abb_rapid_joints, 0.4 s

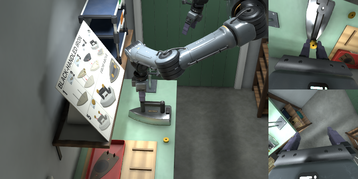R joints 0 101 -48 142 -31 -37 -33, 245 -370 1021, 27 0 -96, -47 -87 -13, 94. L joints 71 25 -98 82 -72 -15 147, 481 130 945, 0 0 -100, -3 100 0, 25. Torso joints 671. Base. Camera 325 1468 2178, 11 -74 -66, -99 -9 -6
T_ROB_R: MoveAbsJ [-0.4,100.5,-48.4,142.0,-31.4,-36.7,-33.3], vmax, fine, tool0;
T_ROB_R: g_MoveTo 94.0;
T_ROB_L: MoveAbsJ [70.6,24.6,-97.7,81.6,-71.7,-14.9,147.3], vmax, fine, tool0;
T_ROB_L: g_MoveTo 24.9;
Set_torso [671.3];
Set_base [0.0,0.0,0.0];

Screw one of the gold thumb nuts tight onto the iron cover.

T_ROB_R: MoveAbsJ [-0.4,100.5,-48.4,142.0,-31.4,-36.6,-33.3], vmax, fine, tool0;
T_ROB_L: MoveAbsJ [69.8,24.3,-98.1,80.5,-70.6,-15.3,146.4], vmax, fine, tool0;
T_ROB_L: g_MoveTo 0.0;
